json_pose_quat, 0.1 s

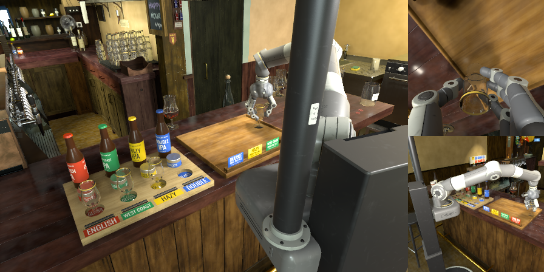R 770 -229 83, 9 -3 -100, 31 95 0, 50, tips 0 -38 176, 30 17 178, 0 35 178, -30 17 178. Base. Camera -376 403 622, 85 -25 -46, -29 -95 -4
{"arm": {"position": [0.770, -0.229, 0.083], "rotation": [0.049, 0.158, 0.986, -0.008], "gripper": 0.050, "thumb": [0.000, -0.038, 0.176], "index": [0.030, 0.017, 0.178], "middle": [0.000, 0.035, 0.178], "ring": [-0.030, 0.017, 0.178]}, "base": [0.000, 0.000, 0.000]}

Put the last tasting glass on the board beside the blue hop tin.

{"arm": {"position": [0.767, -0.226, 0.098], "rotation": [0.049, 0.154, 0.987, -0.008], "gripper": 0.035, "thumb": [0.000, -0.029, 0.174], "index": [0.030, 0.012, 0.177], "middle": [0.000, 0.031, 0.177], "ring": [-0.030, 0.012, 0.177]}}
